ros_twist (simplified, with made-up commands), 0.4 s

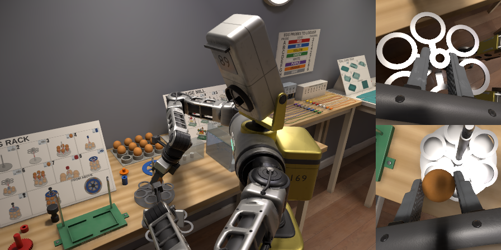R 369 -111 996, 44 -18 -88, -39 -92 0, 41. L 304 92 988, 2 -72 -70, -100 -3 0, 23. Base. Camera 197 770 1617, 6 -91 -41, -100 -7 0

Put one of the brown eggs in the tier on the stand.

right_twist: {linear: {x: -0.056, y: -0.035, z: -0.043}, angular: {x: -0.01, y: 0.00, z: -0.07}}
right_gripper: {position: 0.036}
left_twist: {linear: {x: 0.000, y: 0.000, z: 0.000}, angular: {x: 0.00, y: 0.00, z: 0.00}}
left_gripper: {position: 0.000}
cmd_vel: {linear: {x: 0.000, y: 0.000}, angular: {z: 0.000}}
